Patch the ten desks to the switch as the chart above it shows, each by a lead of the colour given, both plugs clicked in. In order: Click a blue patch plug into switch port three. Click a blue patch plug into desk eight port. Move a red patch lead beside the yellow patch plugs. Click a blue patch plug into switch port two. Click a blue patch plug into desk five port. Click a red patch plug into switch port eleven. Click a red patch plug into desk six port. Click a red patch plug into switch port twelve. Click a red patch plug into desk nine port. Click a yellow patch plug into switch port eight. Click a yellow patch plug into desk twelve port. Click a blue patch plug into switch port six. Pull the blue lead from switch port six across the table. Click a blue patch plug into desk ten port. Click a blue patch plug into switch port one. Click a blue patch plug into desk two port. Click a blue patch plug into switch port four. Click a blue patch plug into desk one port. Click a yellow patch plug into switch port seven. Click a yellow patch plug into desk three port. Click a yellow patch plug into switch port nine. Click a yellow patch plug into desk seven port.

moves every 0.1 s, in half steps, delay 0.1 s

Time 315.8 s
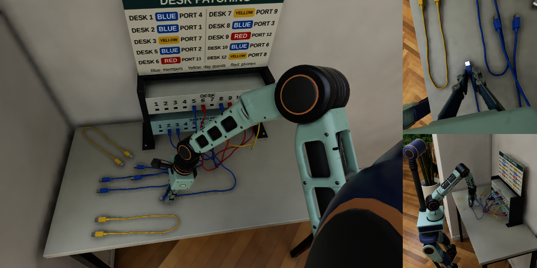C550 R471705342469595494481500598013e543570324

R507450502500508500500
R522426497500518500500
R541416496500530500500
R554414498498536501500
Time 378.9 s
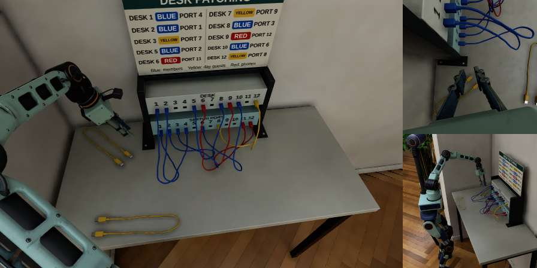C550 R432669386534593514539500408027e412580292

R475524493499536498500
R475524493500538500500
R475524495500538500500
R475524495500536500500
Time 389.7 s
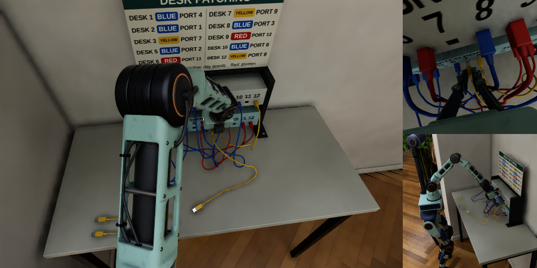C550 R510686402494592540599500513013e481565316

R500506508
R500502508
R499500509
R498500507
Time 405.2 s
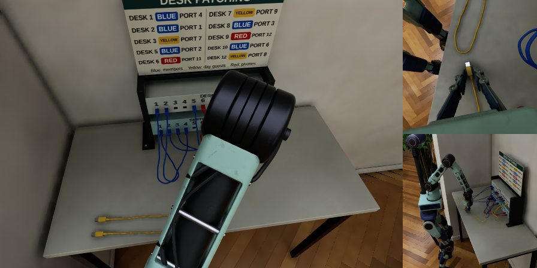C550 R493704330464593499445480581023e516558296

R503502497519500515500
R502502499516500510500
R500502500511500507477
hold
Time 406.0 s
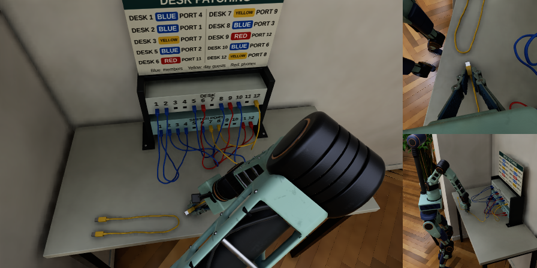C550 R494704330456589509447466577013e531562285

hold
hold
R499478502500504500500e499488482
R496454507498510499500e490472461
R496440514498520499500e476464457
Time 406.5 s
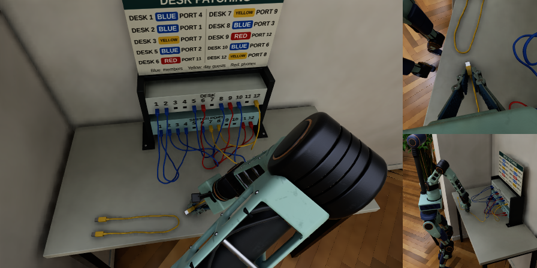C550 R493700331457589510449466579013e530559281

R494440523496530499500e467462462
R492440530494534500500e456458472
R491442532493536498500e444458482
R490444536495536497500e439462485
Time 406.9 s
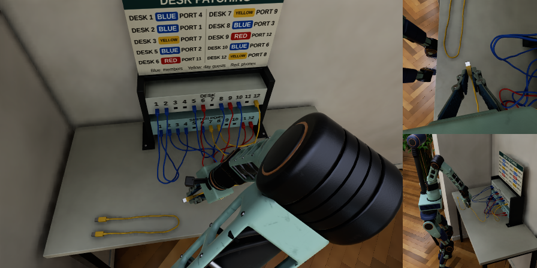C550 R492687336461591516467470590013e520550274

R489446539496536499500e438466488
R488450541494536502500
R488456543494536502500
R491464545494538500500
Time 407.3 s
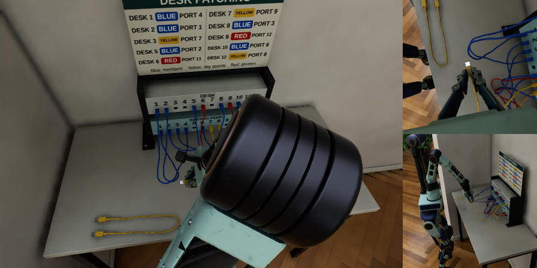C550 R490677344467592521490474596013e509545272

R491472545494538500500
R489476547496536501500
R489478547496536501500
R489478545494536502500
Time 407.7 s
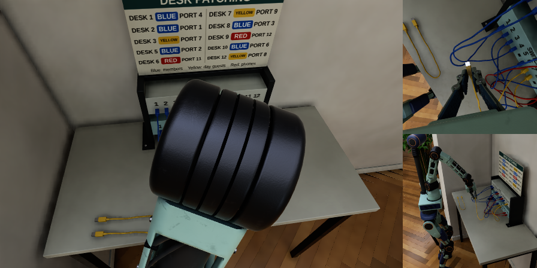C550 R488670354473593526518479596013e501542274

R489478545494538502500
R489480545497538503500
R489480545497536503500
R491480545495536504500
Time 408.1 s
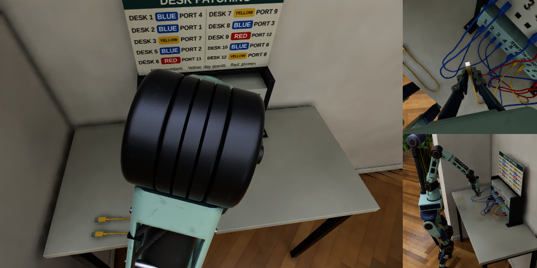C550 R485665364480594528544483588013e495542277

R491480545495536504500
R489480545495538504500
R488480543497538505500
R488480543497538505500
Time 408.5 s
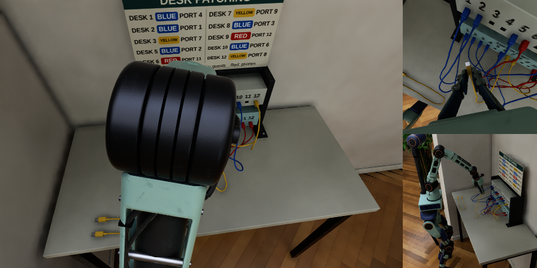C550 R483661374485595529568488573013e491543282

R490478543497536505500
R490480541497536505500
R489482539497536505500
R490484535498538507500
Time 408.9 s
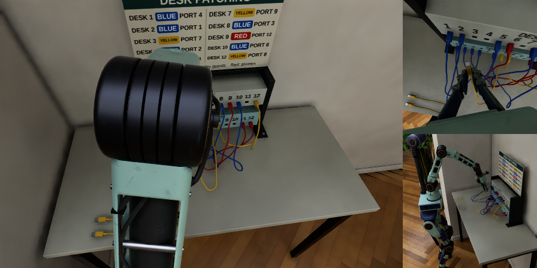C550 R480656384491595530587493548013e486545288

R490484530498538507500
R490486522500534506500
R491486517499530504500
R492494521499522504500
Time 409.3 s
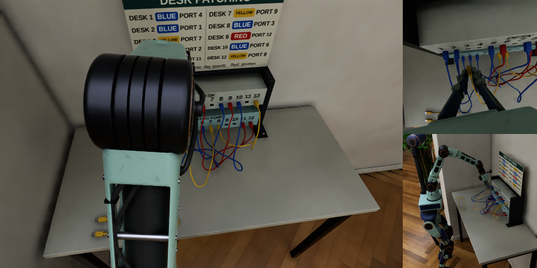C550 R478653390495595531597498523013e483546291

R494504527499514502500
R497508524
R498506515502502499500
R499504509
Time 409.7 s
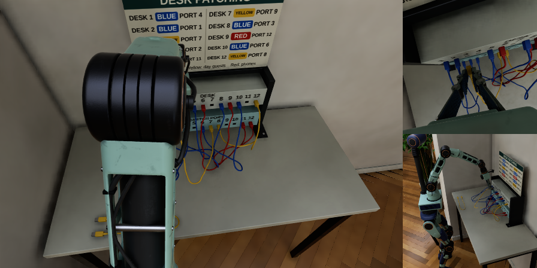C550 R477653395496595530599500514013e482548294

R500504506
R501502504
hold
hold
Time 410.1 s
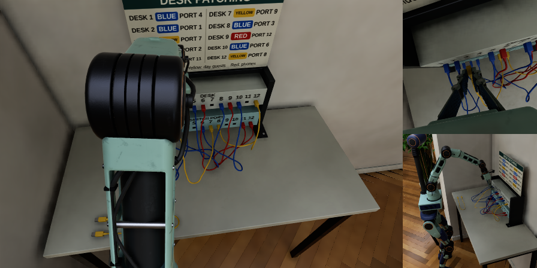C550 R477654396496595531599500514013e482548295

hold
R501502504494500500500
R500504506492500500500
R500508508494500500500
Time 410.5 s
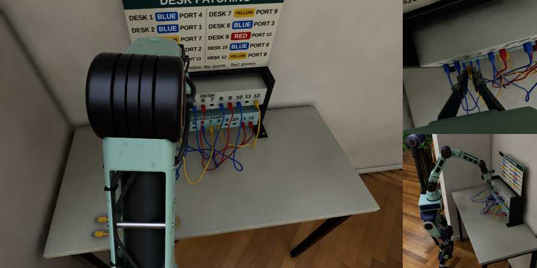C550 R477654396496595530599500514013e482549296

R500508508
R500506508
R500508506
R499506509
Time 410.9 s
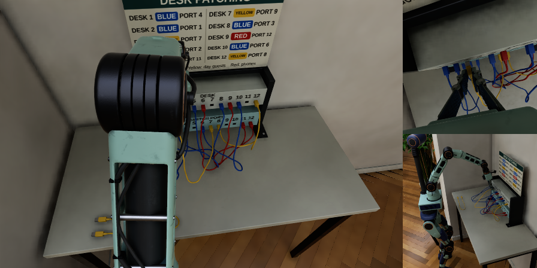C550 R477655398496596527599500514013e482551300

R499500509
R500498508
R499500509
hold
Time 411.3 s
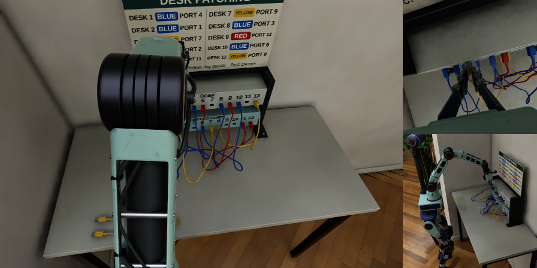C550 R477656400496596526599500514013e482552301

hold
R498500507
R497500511
R497500518
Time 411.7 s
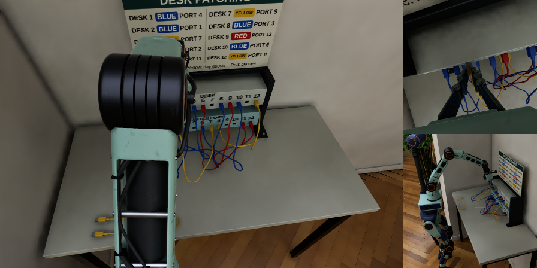C550 R477656400496596526599500514013e482552302

R496500520
R496500526
R495502531504500501500
R495502531
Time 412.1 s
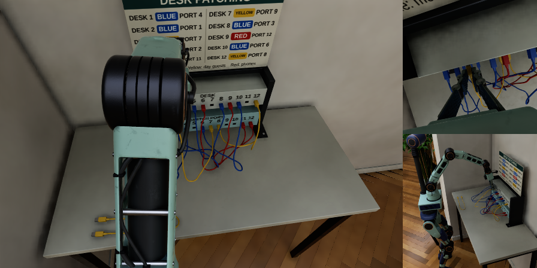C550 R476656402496597524599500513013e481555305

R496500522
R498500513
R497500505
R498500501
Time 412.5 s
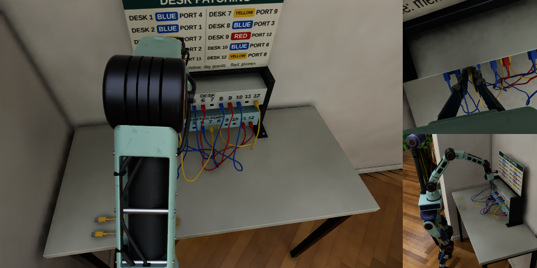C550 R476656402496596526599500513013e481553303

R499500498
R499498496
hold
hold
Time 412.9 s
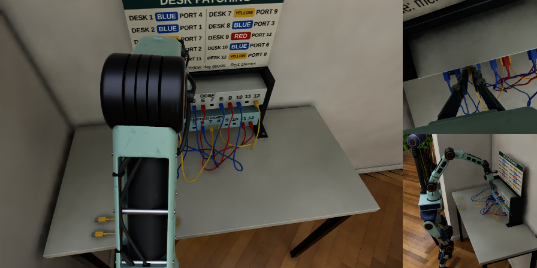C550 R476656402496596527599500513013e481553302

R499498502
R499498509
R496498516
R496498520
hold
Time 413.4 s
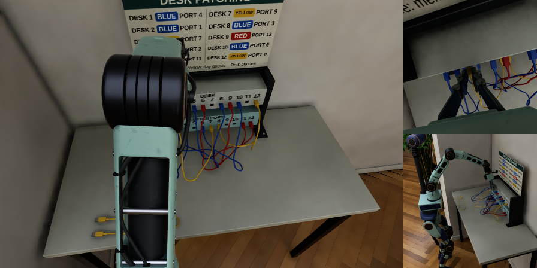C550 R476656402496597525599500513013e481554304

R498500520
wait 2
R497500511
R497500505
R499500498
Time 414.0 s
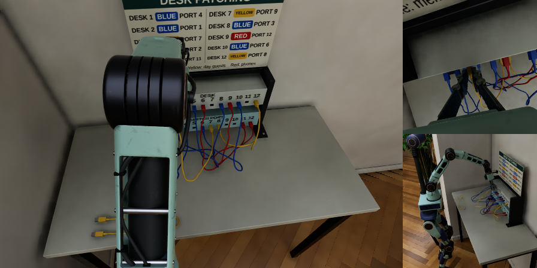C550 R476656402496597525599500514013e481554304

R500500494
hold
hold
R500498494498500501511
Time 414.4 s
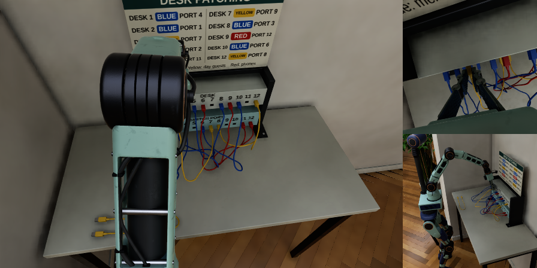C550 R476656402496596528599500513013e482553302

hold
hold
hold
R500498500
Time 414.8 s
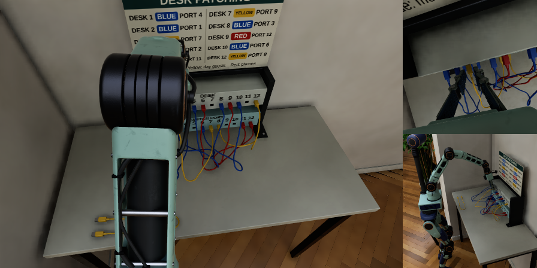C550 R476656401496596527599500513024e482552302

R500480492500498500500
R495460478502494499500
R482460455504484499500
R468472437504474501500
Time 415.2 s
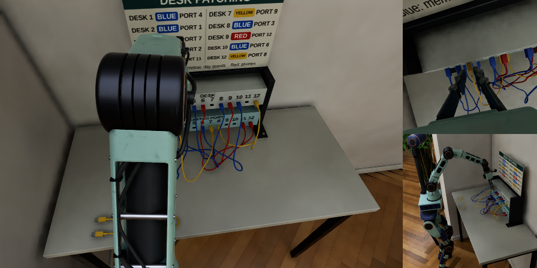C550 R475650398495596528599500517024e482548295

R455496430505466503500
R452520433505466503500
R450534434505464503500
R453536435503464503503
